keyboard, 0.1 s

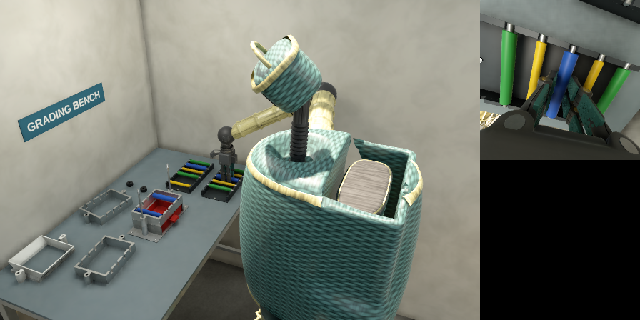R -72 1050 1665, 0 100 -1, 38 1 92, 21. Base. Camera 1084, 0 50 87, 100 1 0

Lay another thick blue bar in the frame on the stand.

> a2 r9 s2 x5
